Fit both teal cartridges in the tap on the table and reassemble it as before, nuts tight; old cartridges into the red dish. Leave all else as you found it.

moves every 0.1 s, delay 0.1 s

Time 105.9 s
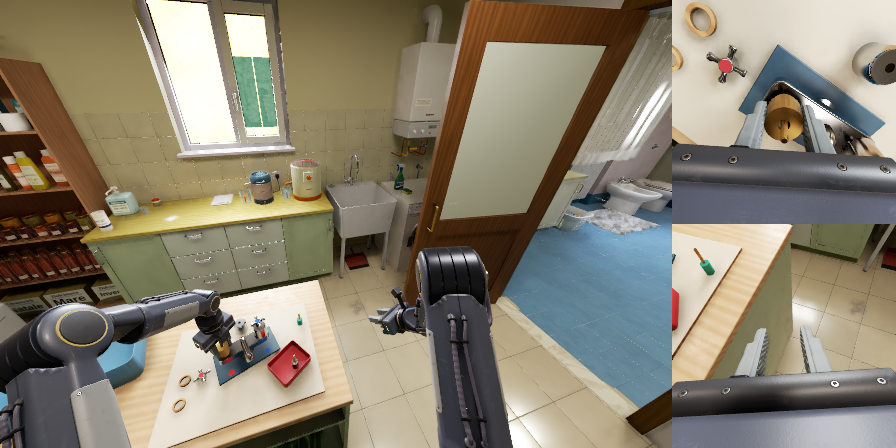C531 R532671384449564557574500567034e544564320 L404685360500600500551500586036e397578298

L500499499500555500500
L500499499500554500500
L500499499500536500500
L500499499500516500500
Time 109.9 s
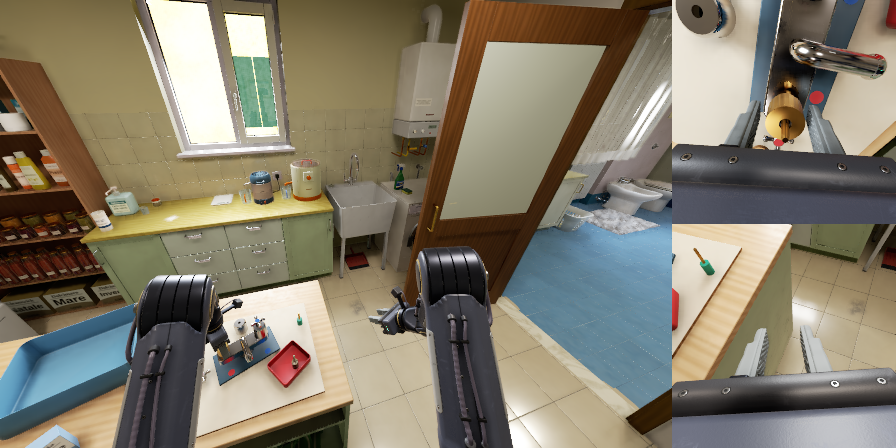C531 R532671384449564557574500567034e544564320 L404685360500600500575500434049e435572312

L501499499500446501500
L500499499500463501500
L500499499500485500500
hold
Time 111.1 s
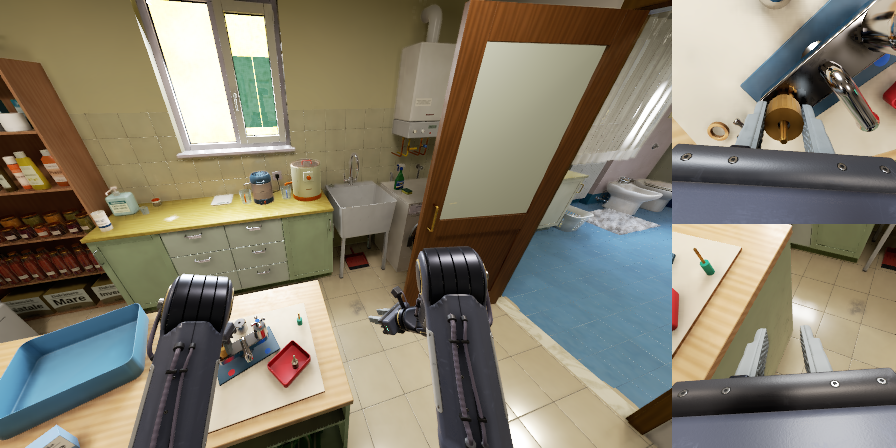C531 R532671384449564557574500567034e544564320 L404685360500600500596500474035e441574314

L499499499500555500500
L499499499500555500500
L499499499500556500500
L499499499500555500500
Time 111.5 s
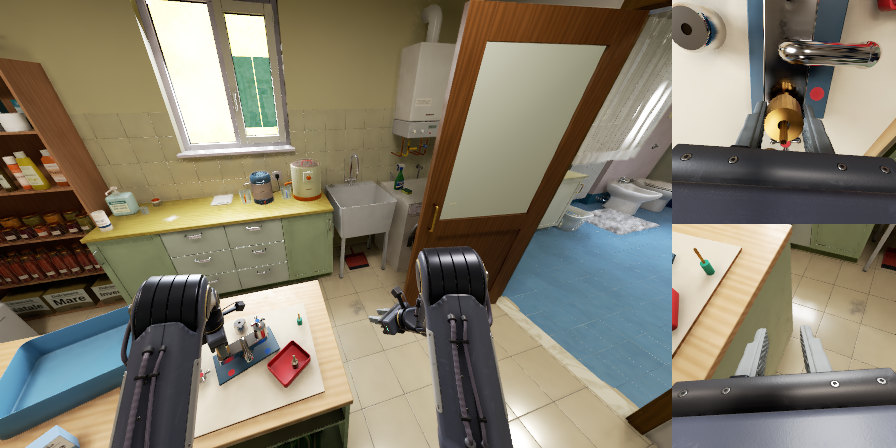C531 R532671384449564557574500567034e544564320 L404685360500600500547500412035e434572312

L499499500500555500500
L499499500500555500500
L499499500500555500500
L499499500500556500500
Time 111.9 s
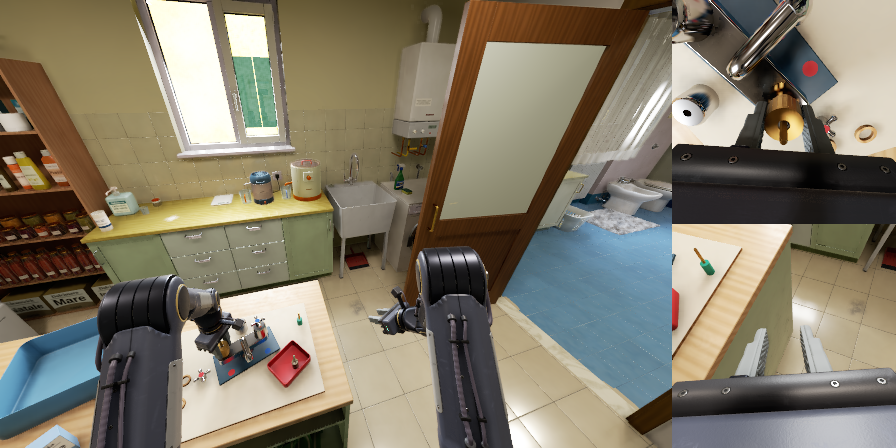C531 R532671384449564557574500567034e544564320 L404685360500600500468500405035e426571309

L499499500500555500500
L499499500500556500500
L499499500500556500500
L499499501500555500500
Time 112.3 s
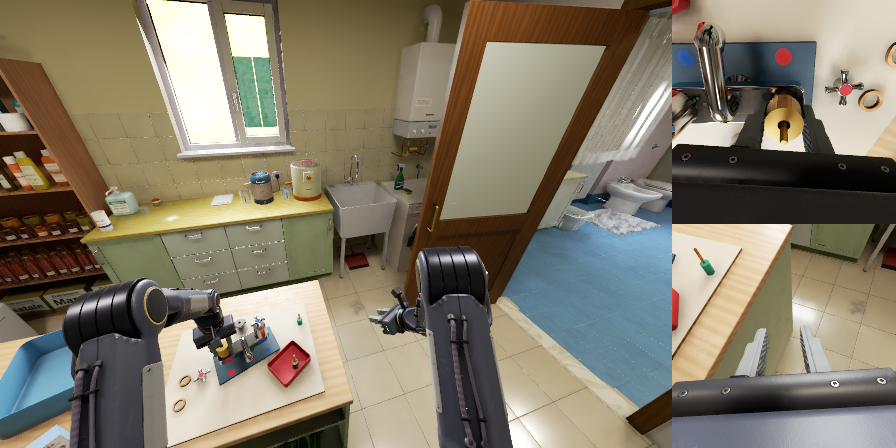C531 R532671384449564557574500567034e544564320 L404685360500600500409500459035e418571306

L499499501500555500500
L499499501500555500500
L500499501500556500500
L500499501500556500500
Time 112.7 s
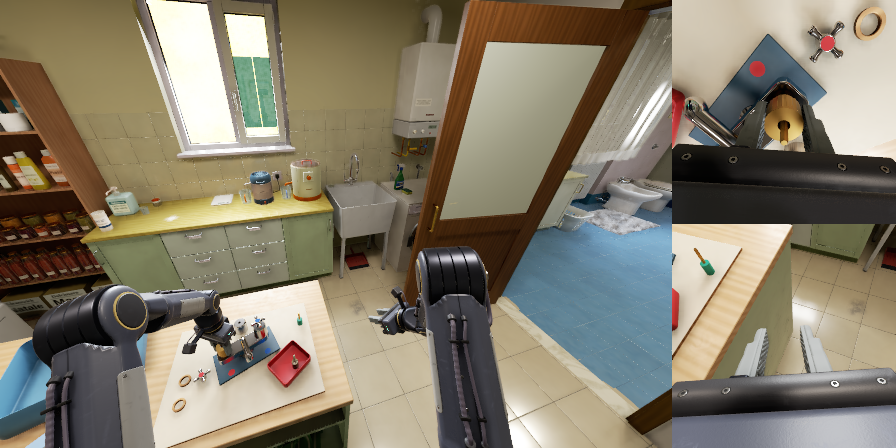C531 R532671384449564557574500567034e544564320 L404685360500600500407500538035e411572304

L500499501500556500500
L500499500500555500500
L500499500500555500500
L500499500500556500500
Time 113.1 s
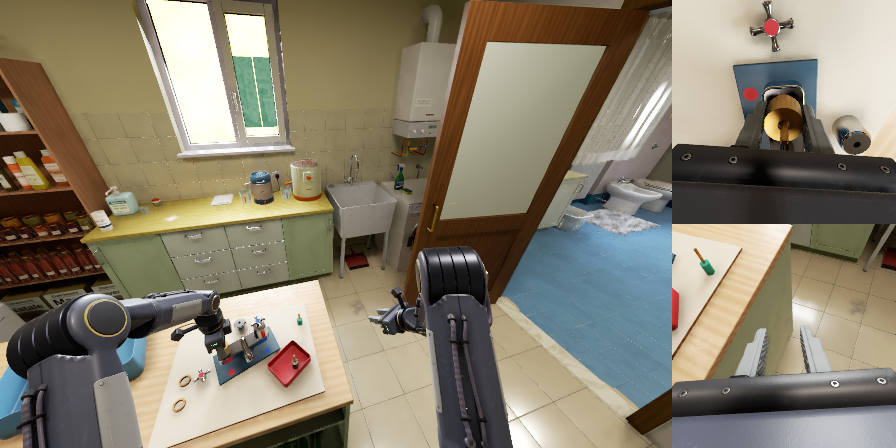C531 R532671384449564557574500567034e544564320 L404685360500600500464500593035e404574301

L501499500500556500500
L501499500500555500500
L501499500500555500500
L500499500500546500500
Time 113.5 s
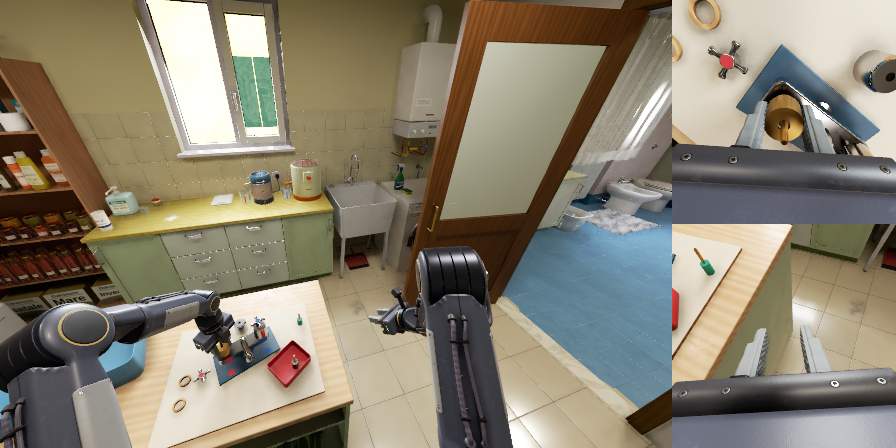C531 R532671384449564557574500567034e544564320 L404685360500600500544500590035e398577299

L500499499500535500500
L500499499500527500500
L500499499500526500500
L500499499500526500500
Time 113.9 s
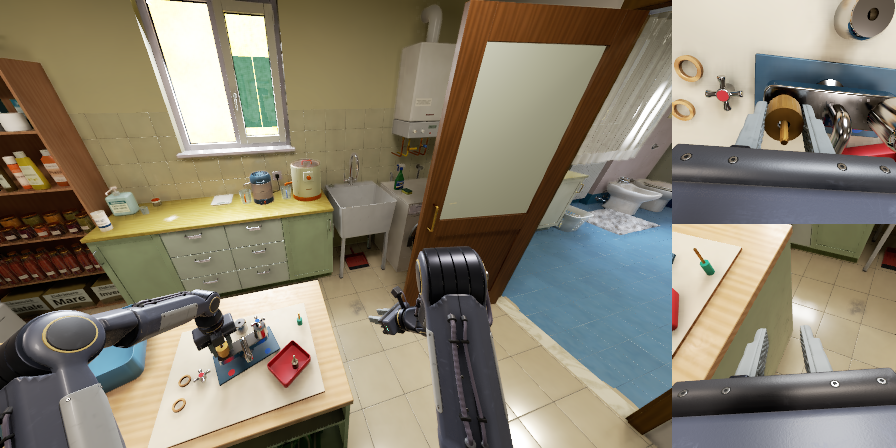C531 R532671384449564557574500567034e544564320 L404686360500600500583500556035e394580297

L500499499500527500500
L500499499500526500500
L500499499500525500500
L500499499500517500500
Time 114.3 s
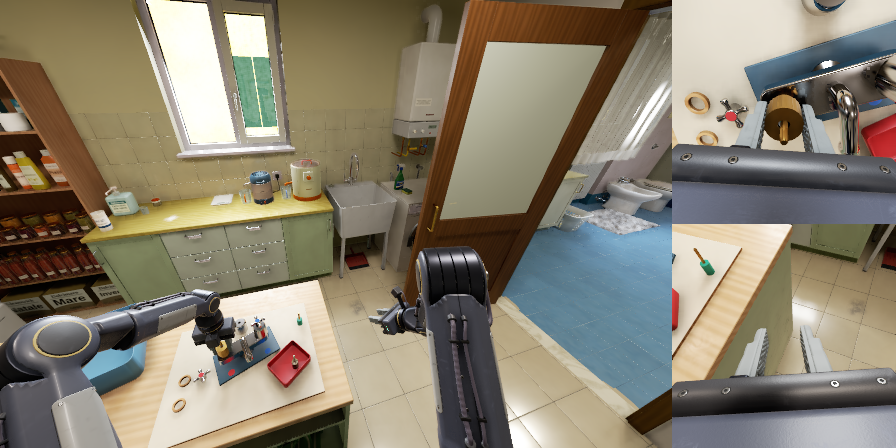C531 R532671384449564557574500567034e544564320 L404686360500600500598500520035e392582296

hold
hold
L500499499500500500514
hold
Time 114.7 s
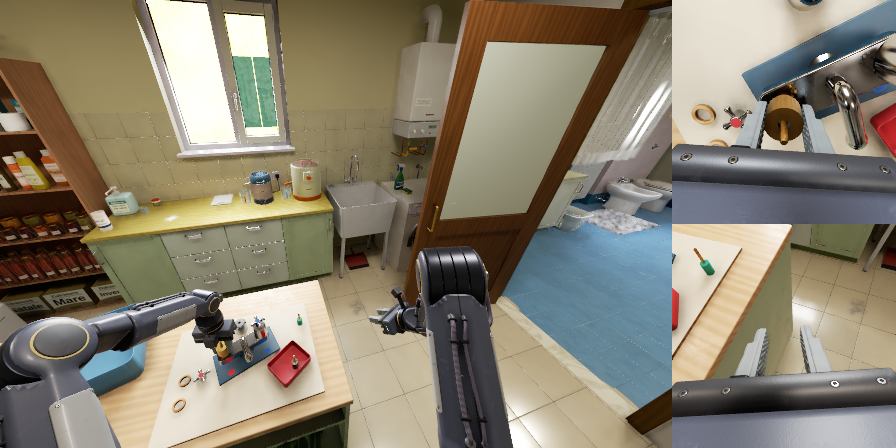C531 R532671384449564557574500567034e544564320 L404686360500600500600500510035e391583296

hold
hold
L501499499500499500500
L501499499500482500500
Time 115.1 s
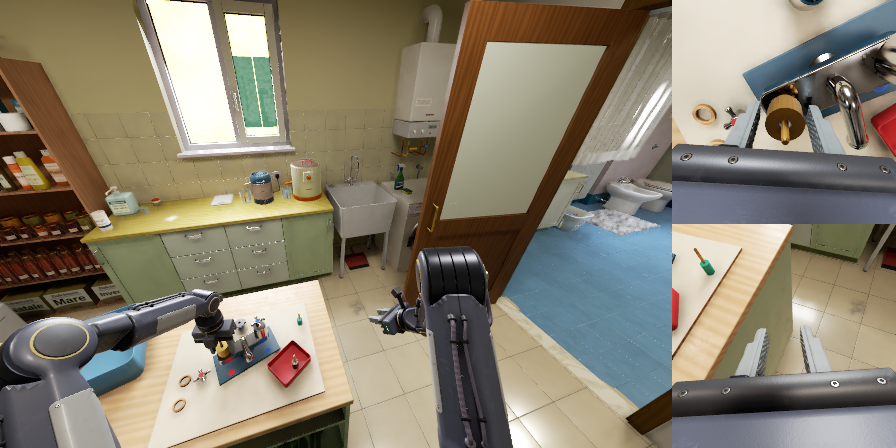C531 R532671384449564557574500567034e544564320 L404686360500600500600500510049e391583296

L500499499500460500500
L501499499500448500500
L501499500500446500500
L501499499500445500500
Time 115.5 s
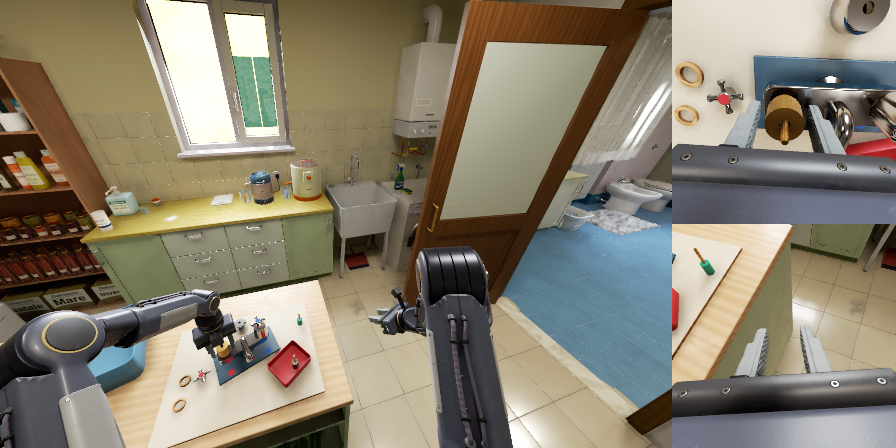C531 R532671384449564557574500567034e544564320 L404685360500600500578500563049e394580297

L500499499500445500500
L500499499500445500500
L500499500500445500500
L500499499500445500500
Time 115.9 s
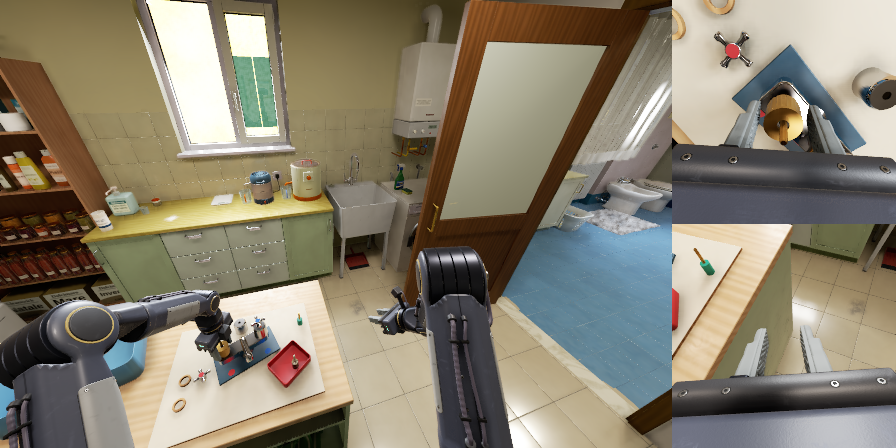C531 R532671384449564557574500567034e544564320 L404685360500600500507500600049e399577299

L500499499500445500500
L501499499500445500500
L501499499500446500500
L501499499500445500500
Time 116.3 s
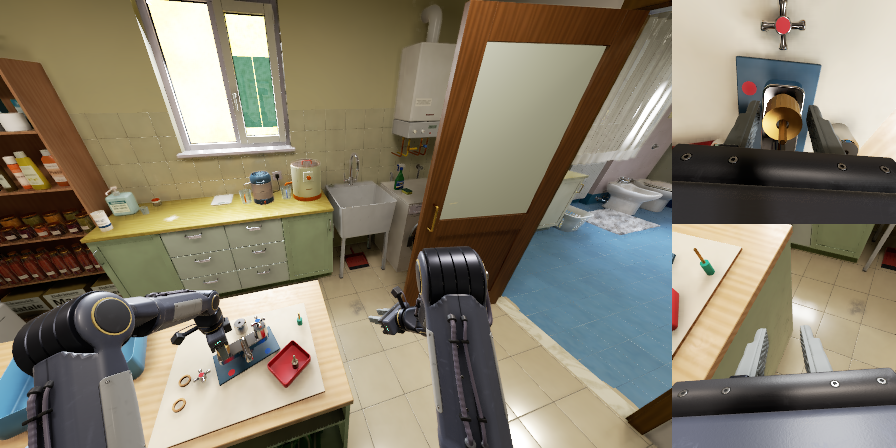C531 R532671384449564557574500567034e544564320 L404685360500600500432500573049e405574302

L500499499500446500500
L500500499500445500500
L501500499500444500500
L501499499500446500500
